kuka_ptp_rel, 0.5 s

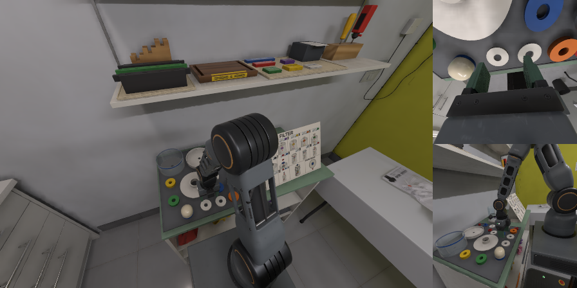R joints -11 19 137 0 25 11, 362 56 81, 0 0 -100, -1 -100 0, 65. Torso joints 511. Base. Camera 18 139 744, 69 -25 -68, -33 -94 0

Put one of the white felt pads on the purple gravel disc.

PTP_REL {A1 -3.49, A2 5.15, A3 1.15, A4 0.40, A5 -6.35, A6 3.07}
